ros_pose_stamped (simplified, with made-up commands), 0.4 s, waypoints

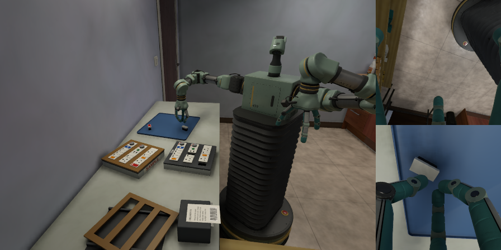R 282 -483 75, 0 0 -100, 6 -100 0, 12, tips 0 -24 147, 7 4 147, -8 4 147. L 355 278 296, 0 0 -100, 0 -100 0, 142, tips 0 82 147, 71 -41 147, -71 -41 147. Base. Camera 1161 496 658, -62 -65 -43, -72 70 -1
right_pose: {position: {x: 0.2825, y: -0.4831, z: 0.0749}, orientation: {x: -1.000, y: -0.029, z: -0.002, w: 0.002}}
right_gripper: {position: 0.0116}
right_thumb: {thumb_x: 0.0000, thumb_y: -0.0243, thumb_z: 0.1469}
right_index: {index_x: 0.0074, index_y: 0.0043, index_z: 0.1470}
right_middle: {middle_x: -0.0076, middle_y: 0.0041, middle_z: 0.1467}
left_pose: {position: {x: 0.3549, y: 0.2779, z: 0.2957}, orientation: {x: 1.000, y: 0.000, z: -0.001, w: 0.000}}
left_gripper: {position: 0.1421}
left_thumb: {thumb_x: 0.0000, thumb_y: 0.0820, thumb_z: 0.1466}
left_index: {index_x: 0.0711, index_y: -0.0411, index_z: 0.1465}
left_middle: {middle_x: -0.0711, middle_y: -0.0410, middle_z: 0.1465}
base: {forward: 0.0000, left: 0.0000, turn_left: 0.000}

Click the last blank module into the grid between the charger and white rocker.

right_pose: {position: {x: 0.2801, y: -0.4855, z: 0.0672}, orientation: {x: -1.000, y: -0.025, z: -0.002, w: 0.001}}
right_gripper: {position: 0.0112}
right_thumb: {thumb_x: 0.0000, thumb_y: -0.0242, thumb_z: 0.1469}
right_index: {index_x: 0.0075, index_y: 0.0048, index_z: 0.1472}
right_middle: {middle_x: -0.0071, middle_y: 0.0038, middle_z: 0.1464}
left_pose: {position: {x: 0.3559, y: 0.2780, z: 0.2952}, orientation: {x: 1.000, y: 0.000, z: -0.001, w: 0.001}}
base: {forward: -0.0001, left: 0.0000, turn_left: 0.000}
